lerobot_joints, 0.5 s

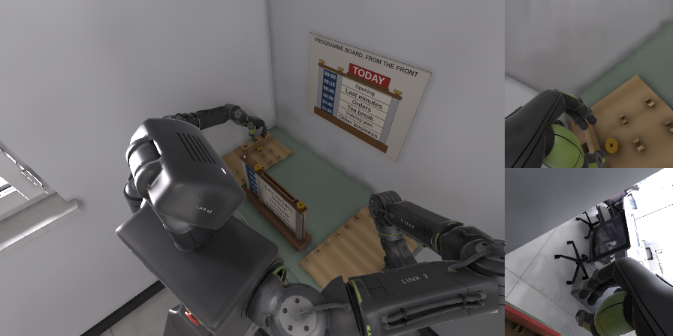R joints 102 45 -129 105 -82 104 -22, 334 -330 140, -38 5 -92, -32 -95 8, 13, tips 15 33 124, 24 61 125, 6 60 125, -10 40 66, -21 39 60. L joints 80 46 -103 50 108 -34 -16, 646 396 94, 0 0 -100, -97 24 1, 37, tips 15 -21 125, 24 -72 125, 6 -73 125, -10 -40 66, -22 -39 60. Torso joints 428. Base. Camera -59 -276 939, 47 50 -73, 63 -77 -12
{"right_j1.pos": 101.9, "right_j2.pos": 45.1, "right_j3.pos": -129.2, "right_j4.pos": 105.2, "right_j5.pos": -82.2, "right_j6.pos": 104.2, "right_j7.pos": -22.4, "right_grip.pos": 13, "right_thumb_x.pos": 15.1, "right_thumb_y.pos": 32.9, "right_thumb_z.pos": 124.1, "right_index_x.pos": 23.8, "right_index_y.pos": 60.9, "right_index_z.pos": 125.1, "right_middle_x.pos": 6.2, "right_middle_y.pos": 60.4, "right_middle_z.pos": 125.5, "right_ring_x.pos": -9.8, "right_ring_y.pos": 40.1, "right_ring_z.pos": 66.2, "right_little_x.pos": -21.5, "right_little_y.pos": 39.2, "right_little_z.pos": 60.0, "left_j1.pos": 79.8, "left_j2.pos": 45.9, "left_j3.pos": -103.1, "left_j4.pos": 50.5, "left_j5.pos": 107.8, "left_j6.pos": -33.7, "left_j7.pos": -16.4, "left_grip.pos": 38, "left_thumb_x.pos": 15.3, "left_thumb_y.pos": -21.0, "left_thumb_z.pos": 124.5, "left_index_x.pos": 24.1, "left_index_y.pos": -72.3, "left_index_z.pos": 125.2, "left_middle_x.pos": 6.5, "left_middle_y.pos": -72.8, "left_middle_z.pos": 125.2, "left_ring_x.pos": -9.9, "left_ring_y.pos": -40.3, "left_ring_z.pos": 66.1, "left_little_x.pos": -21.6, "left_little_y.pos": -38.7, "left_little_z.pos": 59.6, "t1.pos": 427.7, "forward.pos": 0.0, "left.pos": 0.0, "turn_left.pos": 0.0}

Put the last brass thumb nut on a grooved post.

{"right_j1.pos": 101.9, "right_j2.pos": 45.2, "right_j3.pos": -129.2, "right_j4.pos": 105.2, "right_j5.pos": -82.2, "right_j6.pos": 104.2, "right_j7.pos": -22.4, "right_grip.pos": 13, "right_thumb_x.pos": 15.2, "right_thumb_y.pos": 32.6, "right_thumb_z.pos": 124.2, "right_index_x.pos": 23.7, "right_index_y.pos": 61.5, "right_index_z.pos": 125.5, "right_middle_x.pos": 6.2, "right_middle_y.pos": 60.6, "right_middle_z.pos": 125.6, "right_ring_x.pos": -9.8, "right_ring_y.pos": 40.2, "right_ring_z.pos": 65.8, "right_little_x.pos": -21.3, "right_little_y.pos": 39.2, "right_little_z.pos": 60.1, "left_j1.pos": 73.4, "left_j2.pos": 42.5, "left_j3.pos": -99.0, "left_j4.pos": 43.7, "left_j5.pos": 110.5, "left_j6.pos": -31.8, "left_j7.pos": -22.6, "left_grip.pos": 38, "left_thumb_x.pos": 15.5, "left_thumb_y.pos": -20.9, "left_thumb_z.pos": 124.5, "left_index_x.pos": 24.0, "left_index_y.pos": -72.3, "left_index_z.pos": 125.2, "left_middle_x.pos": 6.5, "left_middle_y.pos": -72.9, "left_middle_z.pos": 125.2, "left_ring_x.pos": -9.9, "left_ring_y.pos": -40.3, "left_ring_z.pos": 66.2, "left_little_x.pos": -21.5, "left_little_y.pos": -39.1, "left_little_z.pos": 59.5, "t1.pos": 427.7, "forward.pos": -0.1, "left.pos": -0.3, "turn_left.pos": 0.0}
